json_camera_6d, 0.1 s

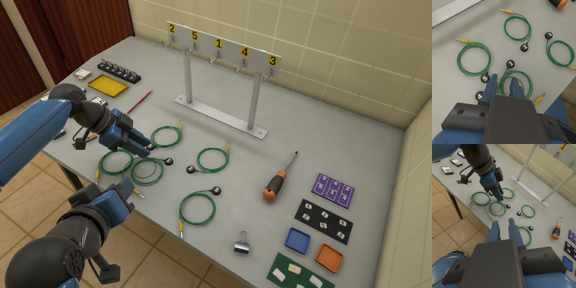R -184 86 524, 3 -26 97, 88 -45 -15, 22. L -198 10 752, 58 48 66, 14 74 -66, 30. Camera 1424, 2 -67 -74
{"right": {"position": [-0.184, 0.086, 0.524], "rotation": [-0.475, -0.854, -0.211, 0.879, -0.452, -0.151], "gripper": 0.022}, "left": {"position": [-0.198, 0.010, 0.752], "rotation": [0.799, -0.479, -0.363, 0.141, 0.737, -0.661], "gripper": 0.030}}

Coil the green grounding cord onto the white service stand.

{"right": {"position": [-0.184, 0.086, 0.524], "rotation": [-0.475, -0.855, -0.211, 0.879, -0.451, -0.151], "gripper": 0.022}, "left": {"position": [-0.198, 0.009, 0.753], "rotation": [0.790, -0.496, -0.362, 0.158, 0.734, -0.661], "gripper": 0.030}}
